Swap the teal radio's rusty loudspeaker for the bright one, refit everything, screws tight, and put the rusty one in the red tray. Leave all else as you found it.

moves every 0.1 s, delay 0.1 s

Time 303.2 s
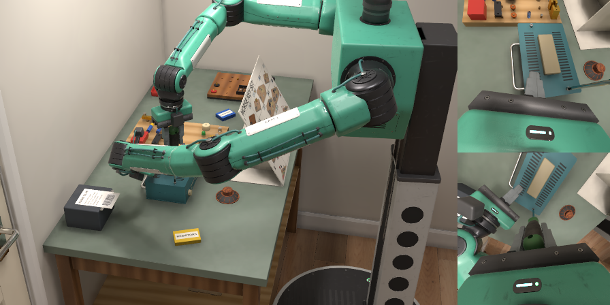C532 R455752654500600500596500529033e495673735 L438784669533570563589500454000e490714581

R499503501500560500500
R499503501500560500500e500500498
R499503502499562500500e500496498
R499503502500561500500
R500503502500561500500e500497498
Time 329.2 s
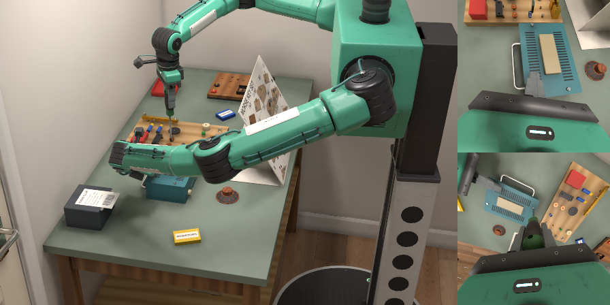C532 R449744701500600500462500593033e508674772 L438784669532570563589501454000e490713581

hold
hold
hold
hold
R499500499
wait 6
R502504501500499500500
R503509501
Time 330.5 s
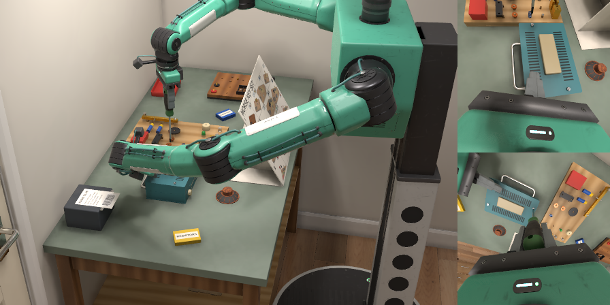C532 R448744701499600500462500593033e508674771 L438784669532570563589501454000e490713581

R503513501500499500500
R502513501500499500500
R501513501
R500510500500503500500
R500508499500524500500
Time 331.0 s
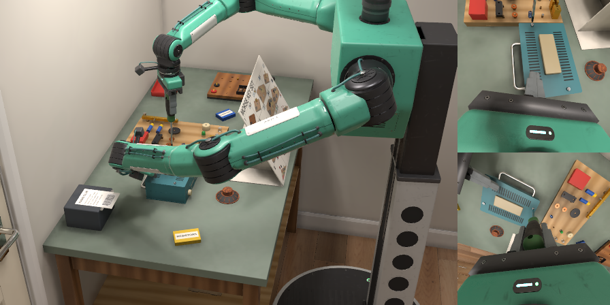C532 R449751702500600500461500592033e508678772 L438784669532570563589501454000e490713581

R500506498500546500500e498501497
R500505499500557501500e498499497
R500505499500558501500
R499505499500559501500
R499505499500560501500e498503497
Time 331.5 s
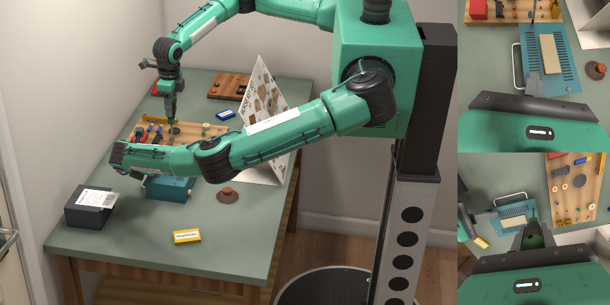C532 R449752701500600500545500589033e508678771 L438784669532570564589501454000e490714581

R499505500500560501500e498501497
R498505500500560501500e499503498
R498505501500560501500e499502499
R498505501500560501500e499501498
R499505501500559501500e499502499
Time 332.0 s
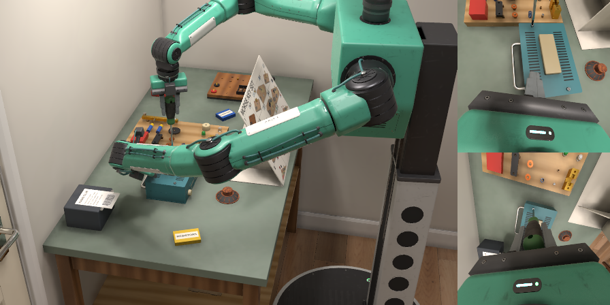C532 R449752700501600500600499500033e507677770 L438784669532570564589501454000e490714581

R499505501500560501500e499504498
R499505502500559501500e499503499
R499505502500559501500e499502499
R499505502500560501500e500502500
R499505502500560501500e500503499
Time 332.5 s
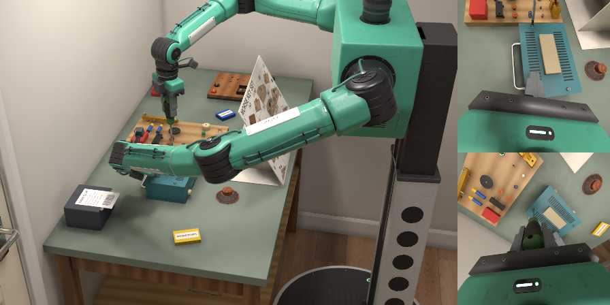C532 R448752701500600500546500411033e507677770 L438784669532570564589501454000e490714581

R500505503500559501500e500503500
R500505503500560501500e500503500
R500505503500560501500e499503500
R501505502500560500500e500502500
R501505502500559501500e500502500
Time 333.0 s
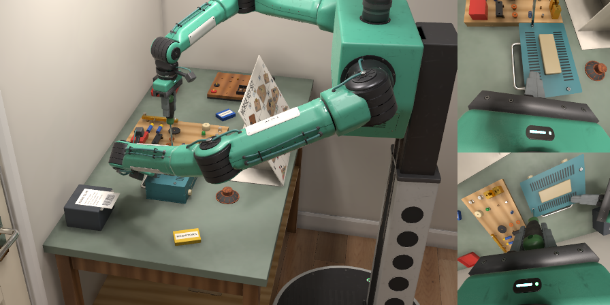C532 R448752702500600500443500418033e508677770 L438784669532570564589501454000e490714581

R502505502500559501500e500502500
R502505501500559501500e500502500
R501505501500556500500e500503500
R501505501500536500500e499501498
R501505501500514501500e499503499
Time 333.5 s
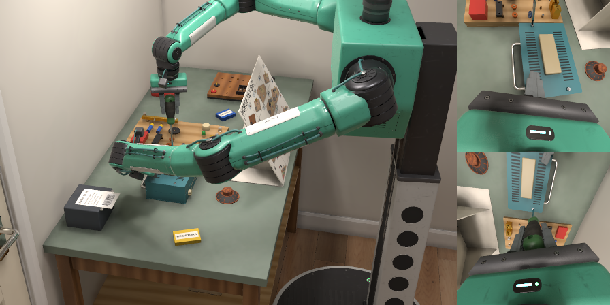C532 R448752702500600500400500506033e508676771 L438784669532570564589501454000e490714581

Re500503500
hold
R500504501
R500500500500497500500
R499495500500491500500
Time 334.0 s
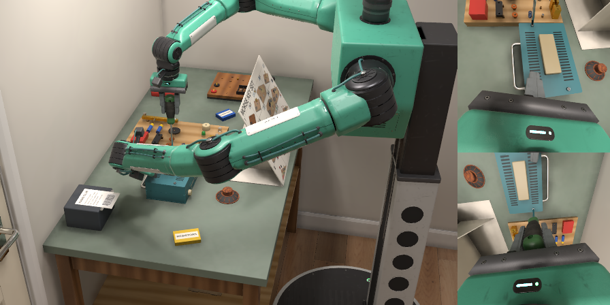C532 R449752702500600500401500511033e508676771 L438784669532570564589501454000e490714581

R499494500500472500500
R500496500500452500500e498500497
R500499500501443500500e498501497
R499499499501441500500
R500500498500441500500e498503497
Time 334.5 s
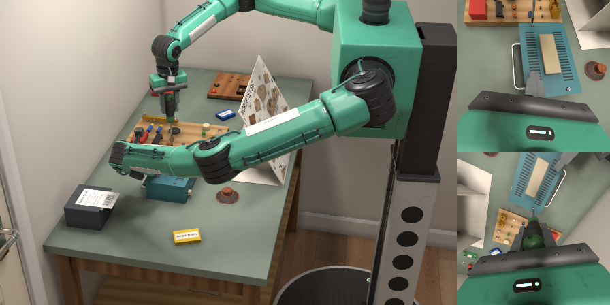C532 R448750702499600500418500443033e508677771 L438784669532570563589501454000e490714581

R500500499500441500500
R500499499500441500500e499500498
R500500499501441500500
R501499498501440500500
R501499499501441499500e498501496
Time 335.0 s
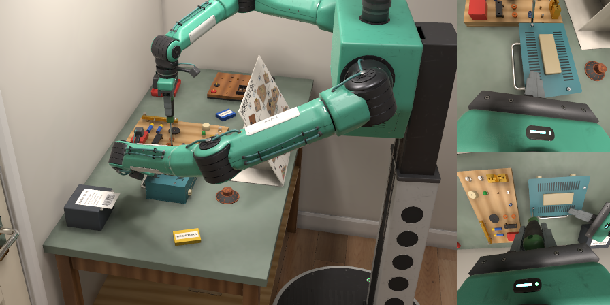C532 R448750701499600500514500401033e508677771 L438784669532570563589501454000e490713581

R501500499501441500500
R501500499500442500500e499502499
R502500500500441500500
R501499500500441500500e499501500
R502500500501440500500
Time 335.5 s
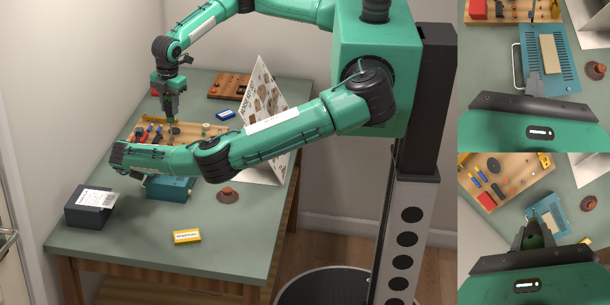C532 R448750701500600500594500467033e508678771 L438784669532570563589501454000e490713581

R501499500501440500500e499501499
R502500500500441500500
R501499500500440500500e498501499
R501500501501442500500
R501499501501441500500e499500499
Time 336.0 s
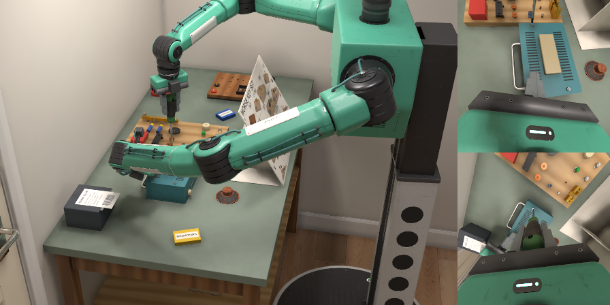C532 R449750701499600500572500569033e508678771 L438784669532570563589501454000e490713581

R501500501500440500500
R500500501500444500500e499501499
R500504501500465500500
R500507500500492500500
R501506499500523500500
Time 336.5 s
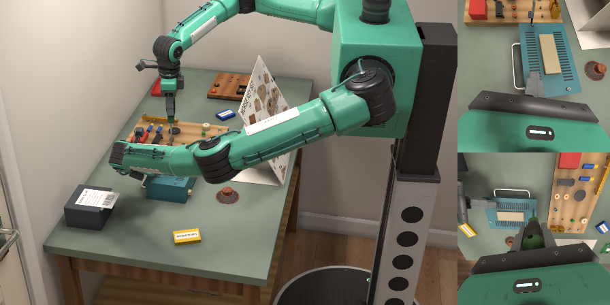C532 R449751702499600500495500600033e508678772 L438784669532570563589501454000e490713581

R501505499500547500500e498502497
R500505499499558500500e499502498
R499505499499561500500e498502497
R499505499499561500500e499503498
R499505499499561501500e499503499
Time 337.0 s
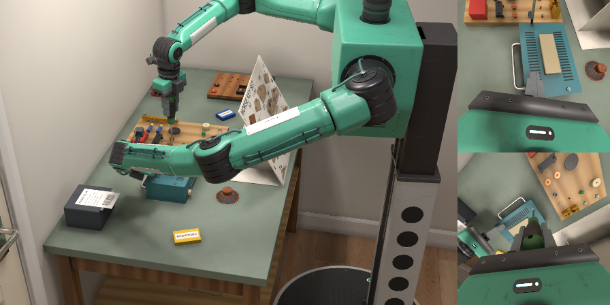C532 R449751701500600500574500567033e508678771 L438784669532570563589501454000e490714581

R499505499499561501500e499504498
R499505499500561501500e499505498
R498505500499562501500e499503499
R498503501500562501500e500502499
R499503501500561501500
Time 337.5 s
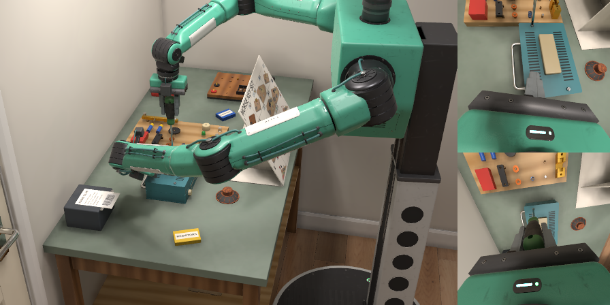C532 R448752701500600500593500463033e508679770 L438784669532570564589501454000e490714581

R499503501500561501500e499501499
R499503502500561501500
R499503502500560500500
R499503502500561500500e500500500
R500503502500561501500
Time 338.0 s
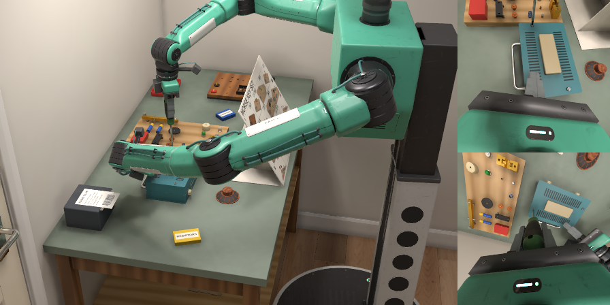C532 R448752701500600500508500400033e508679770 L438784669532570564589501454000e490714580

R500503502500561501500
R500503502500561501500e500502500
R501503502500561501500
R501503502500561501500e499501499
R501503502500561501500
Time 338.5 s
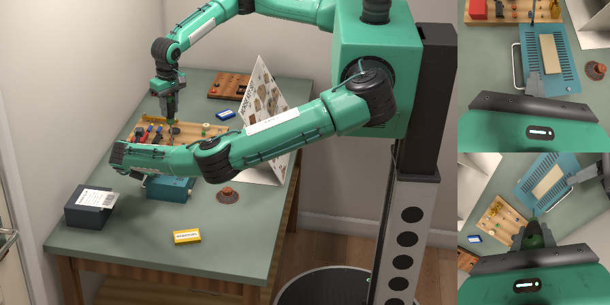C532 R448752702500600500414500449033e508678771 L438784669532570563589501454000e490714581

R501503501500557501500e500501500
R501503501500536501500
R500503501500515501500
hold
hold
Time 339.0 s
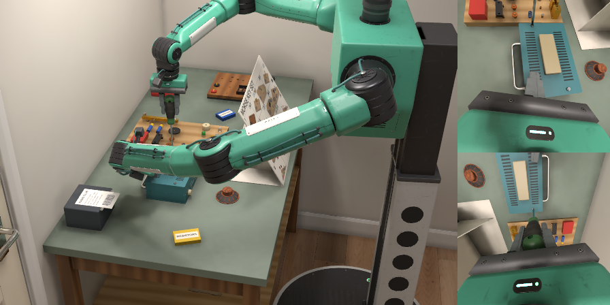C532 R449752702500600500401500512033e508678771 L438784669532570563589501454000e490714581

R500499500500497501500
R500495500500491501500
R499494500500472500500
R499497499501452500500e498499497
R500499499501443500500
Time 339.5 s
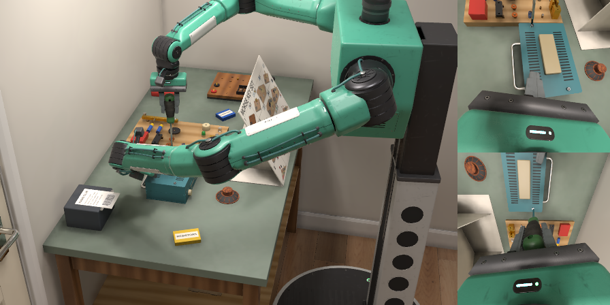C532 R448751702500600500402500482033e508678771 L438784669532570563589501454000e490714581

R500499499500442500500e498500498
R500500499500441500500
R500499499501441500500
R500500499501440500500e498501497
R500500498500441499500
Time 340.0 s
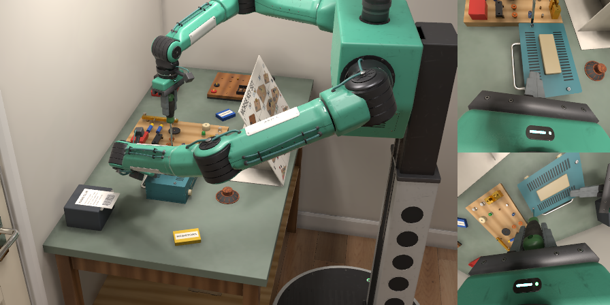C532 R448751701499600500470500405033e508678771 L438784669532570563589501454000e490713581

R500499499500441499500e498500497
R501499499501441500500
R501499499501440501500
R502500499500441500500e499501499
R502500500500440499500
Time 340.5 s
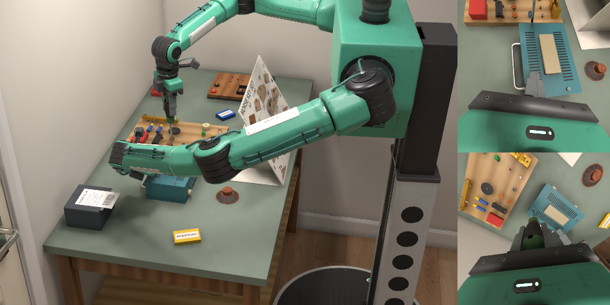C532 R448751701499600500572501430033e508678771 L438784669532570563589501454000e490714581

R501499500501441500500e498500497
R501500500501441500500
R501500500500441500500e499500499
R501500501500441500500
R501499501500441500500
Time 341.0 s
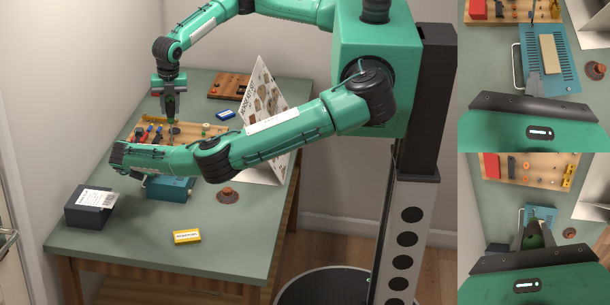C532 R449751701500600500595500531033e508678771 L438784669532570563589501454000e490714581

R501499501500440500500e499501499
R501500501501440500500
R501499501501441500500e499499499
R501500500500445500500
R500503500500465500500
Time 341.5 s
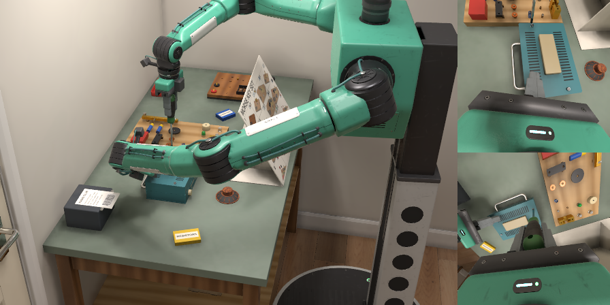C532 R449751701500600500515500599033e508678772 L438784669532570563589501454000e490714580

R500508500500491500500
R500507500500522500500
R500504500500547501500e498502497
R500504499500559501500e498499497
R499504499500561501500e499501498
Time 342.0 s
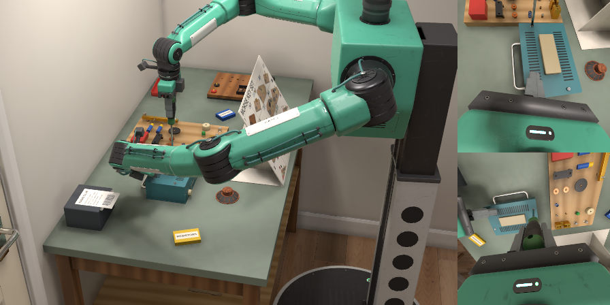C532 R449752701500600500539500592033e508679771 L438784669532570563589501454000e490713581

R499504499500561500500e499503498
R499504500500561501500e499503498
R499504500500561501500e498503497
R499504501500562501500e498503497
R498504501500562501500e498503497
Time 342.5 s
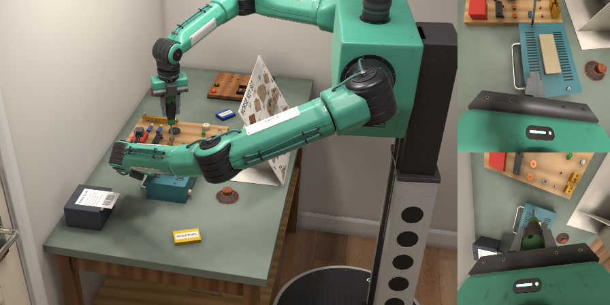C532 R449752701500600500600500507033e508679770 L438784669532570564589501454000e490713581

R498504501500562501500e499503498
R499504501500561501500e500503500
R499504502500561501500e500501500
R499504502500561501500e500503499 Le501506504
R499504502500561501500e500503500
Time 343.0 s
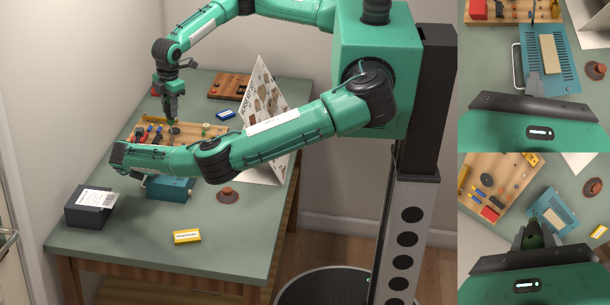C532 R448752701500600500550500413033e508679770 L438784669532570564589501454000e490714580

R499504502500561501500e500503499 Le501502508
R500504502500561501500e500501500
R500504502500561501500e500501500
R500504502500562501500e501504501
R500504502500561500500e501504501
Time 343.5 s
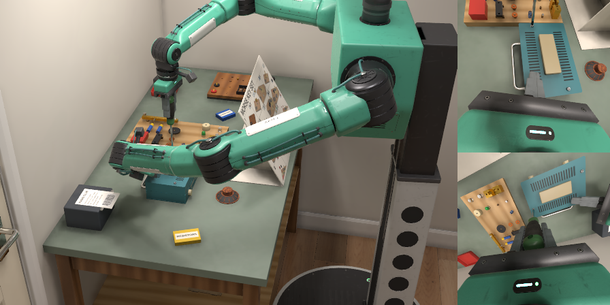C532 R448752701500600500445500417033e508679771 L438784669532570564589501454000e490714580

R500504502500562500500e501502501
R501504501500561501500e501502501
R501504501500556501500e501503501
R501504501500536501500e500502500
hold
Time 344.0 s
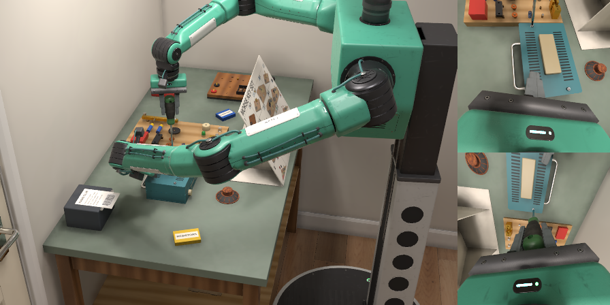C532 R449752702500600500400500506033e508679771 L438784669532570563589501454000e490713581

hold
hold
R500499500500498500500
R500495500500491500500
R499494500500472500500
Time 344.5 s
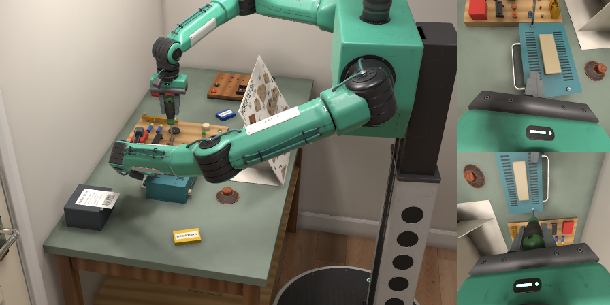C532 R449752702500600500400500508033e508679771 L438784669532570564589501454000e490713581

R500496500501452500500e498499497
R500499499501443500500e499499498
R500500499500442500500
R500500499500442500500e498501497
R500500499500440500500
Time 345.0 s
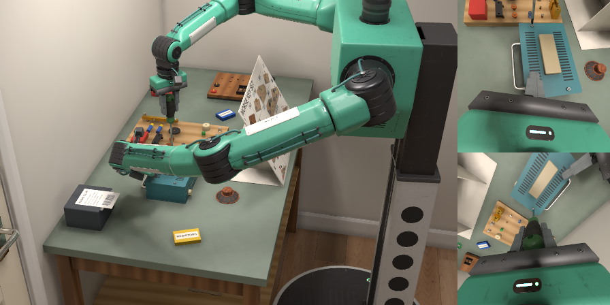C532 R448751702500600500432500427033e508679771 L438784669532570564589501454000e490713581

R500499499501440500500
R501500499501440500500e498501497
R500499499501441500500
R500499499500440500500e498500497
R501500500500441499500
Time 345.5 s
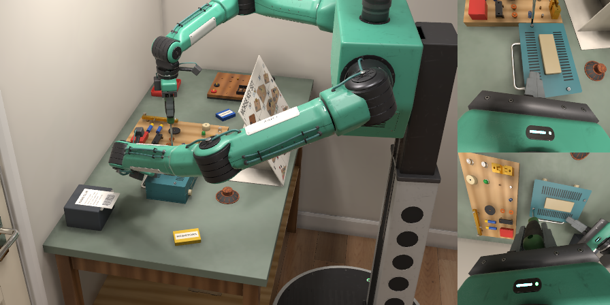C532 R448751701499600500534500406033e508679771 L438784669532570563589501454000e490713581

R502500500501440500500
R502500500501441500500e499500498 Le500505507
R501499500501441500500
R500499500500441500500
R501500500500441500500e500500500
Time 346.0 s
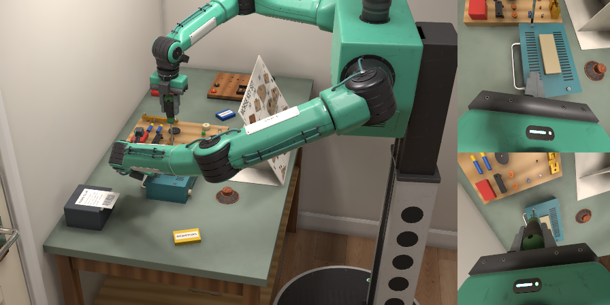C532 R449751701500600500599500489033e508680771 L438784669532570563589501454000e490713581

R501500501500441500500
R501499500501440500500
R501499500501440500500e499499499
R501499501500440500500
R500499501500441500500
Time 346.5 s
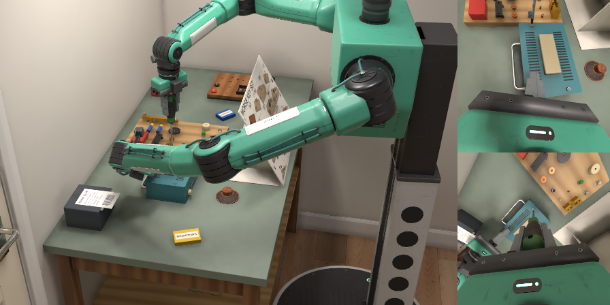C532 R449751701499600500556500583033e508679772 L438784669532570563589501454000e490714580

R500501501500444500500e498501497
R501505501500465500500
R500507500500491500500
R500507499500523500500
R500505499500547500500
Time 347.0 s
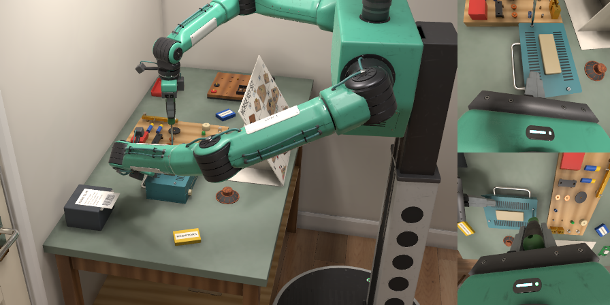C532 R449752702500600500501500600033e508680771 L438784669532570563589501454000e490713581

R500504499500558501500e498502497
R500504499499560501500e499500499
R499504499499561501500e498502497
R499504499499561501500e498504497
R499504500499560501500e498504497
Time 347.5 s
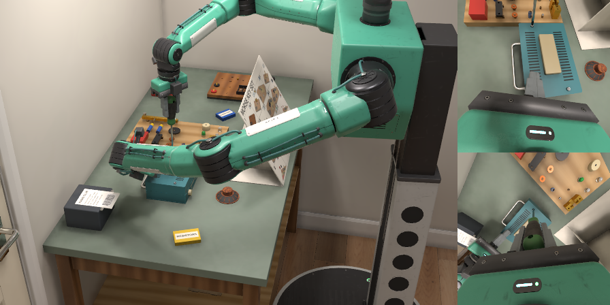C532 R449752701500600500588500548033e508680771 L438784669532570563589501454000e490713581

R499504500499560501500e500504500
R499504501499561501500e500504500
R498504500500562501500e499505498
R498504501500561501500e498503497
R499504501500561501500e500503500
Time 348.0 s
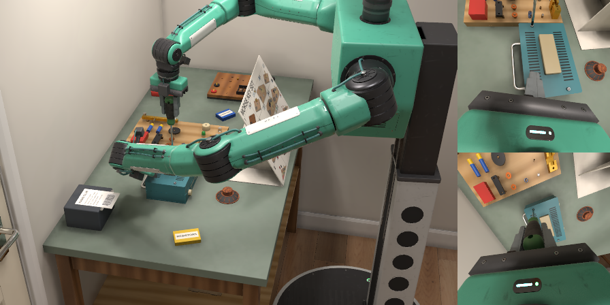C532 R449752701500600500582500443033e508680770 L438784669532570563589501454000e490713581

R499504502499562501500e499503499
R499504502500561501500e501503501
R499504502500560501500e500502500
R500504502500561501500e501503501
R500504502500561501500e500502500
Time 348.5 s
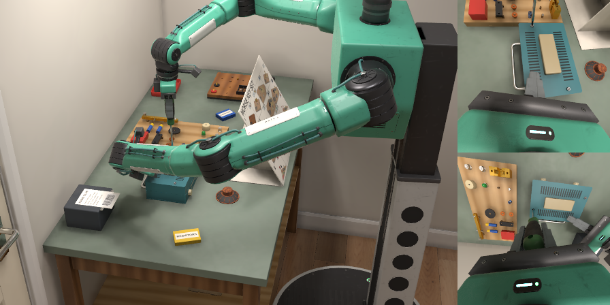C532 R448752701500600500486500401033e508681771 L438784669532570564589501454000e490714581

R500504502500561501500e500503500
R500504502500561501500e500503500
R500504502500562500500e499503498
R500504501500561500500e500503499 Le502504507
R501504501500556501500e500504500
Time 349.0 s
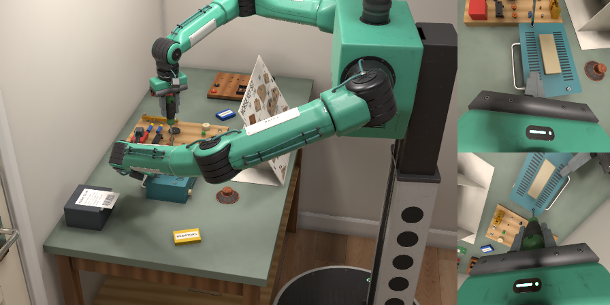C532 R448752702500600500405500469033e508680771 L438784669532570563589501454000e490713581

R501504501500536501500e500505500
R500504501500514500500e499503498
hold
hold
R500499500500498501500
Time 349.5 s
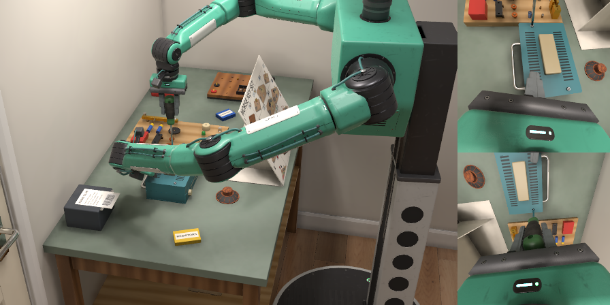C532 R448753702500600500401500511033e508681771 L438784669532570563589501454000e490713582

R500495500500491501500
R500494500500472500500
R500496500500453500500e498499497
R500499499501443500500e499498498
R500500499501441500500
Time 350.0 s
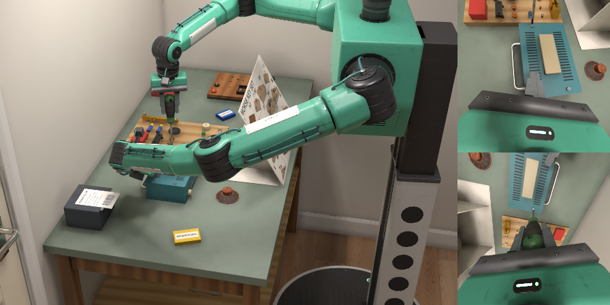C532 R448751702500600500407500462033e508680771 L438784669532570563589501454000e490713582

R500500499501441500500e498500497
R500499499500441500500
R501499499500441499500
R501500500501441499500e499500498
R501500500501440500500
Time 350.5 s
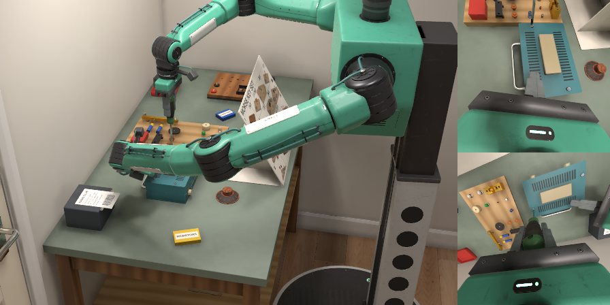C532 R448751701500600500492500400033e508680771 L438784669532570563589501454000e490713581

R501499499500441500500e498499497
R501499500500441500500
R500500500500440500500
R501501500501440500500e498500497
R501499500501440500500
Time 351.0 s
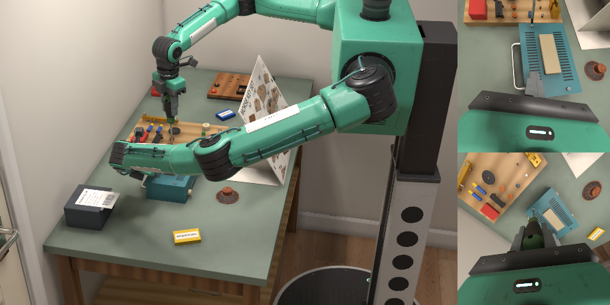C532 R449751701500600500585500447033e508680771 L438784669532570563589501454000e490712582

R501498500501441500500
R501500501500440500500e499500499
R501500501500441500500
R500499500500442500500
R500499500501441500500e498499497
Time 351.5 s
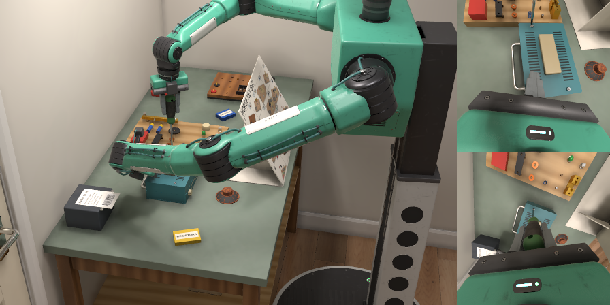C532 R449751701500600500585501552033e508680772 L438784669532570563589501454000e490713581

R500500501501441500500
R500499501500441500500
R500500501500445500500e500500500
R500504500500465500500
R500507499500490500500
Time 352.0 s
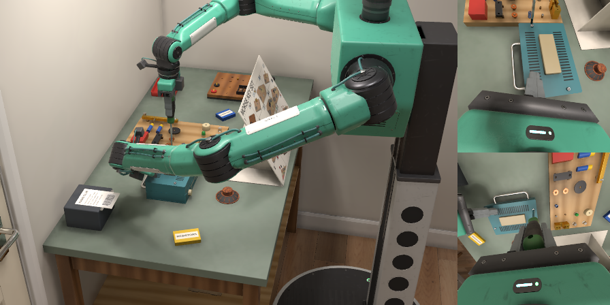C532 R449751702499600500499500600033e508679771 L438784669532570563589501454000e490713581

R500506499500523500500
R500505500500547501500
R500504500500558501500e499503498
R500504500499561501500e498501497
R500504500500560501500e498502497
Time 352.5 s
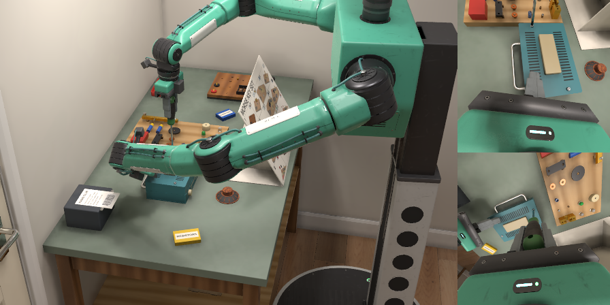C532 R449753701500600500558500582033e508680771 L438784669532570563589501454000e490713582

R500504500500561501500e499505498
R499504500500561501500e499505498
R499504500499562501500e500503500
R499504500499561501500e500503500
R499504501500561501500e500505499
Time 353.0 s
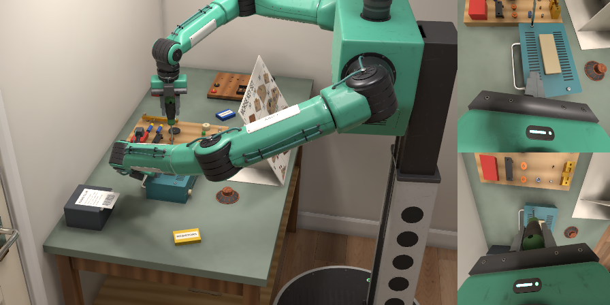C532 R449753701500600500599500484033e508680771 L438784669532570564589501454000e490713581

R499504501500562501500e499505498
R499504501500562501500e499504498
R499504501499561501500e500503500
R499504501499561501500e500503500
R499504501500561501500e499504498
